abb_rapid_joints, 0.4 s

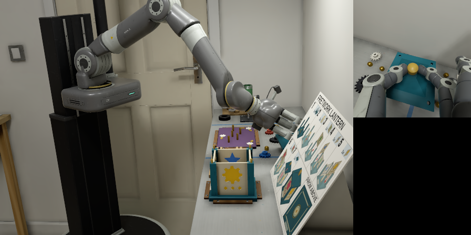R joints -18 55 -10 89 100 48 -59, 800 290 94, 53 65 -54, 79 -62 2, 19, tips 0 -21 175, 30 105 172, 0 21 177, -30 103 173. Torso joints 761. Base. Camera 1419 -973 568, -66 70 -28, 74 67 -7
MoveAbsJ [-17.9,55.2,-10.4,89.0,100.4,47.6,-58.8], vmax, fine, tool0;
g_MoveTo 18.8;
Set_thumb [0.0,-21.0,175.1];
Set_index [30.3,104.6,171.7];
Set_middle [0.0,21.0,177.4];
Set_ring [-30.3,102.9,173.0];
Set_torso [761.4];
Set_base [0.0,0.0,0.0];

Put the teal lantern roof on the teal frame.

MoveAbsJ [-18.0,52.8,-10.7,89.8,98.5,47.1,-56.3], vmax, fine, tool0;
g_MoveTo 4.3;
Set_thumb [0.0,0.3,165.4];
Set_index [30.3,97.8,175.3];
Set_middle [0.0,-12.1,161.4];
Set_ring [-30.3,96.2,175.5];
Set_base [0.1,0.0,0.0];
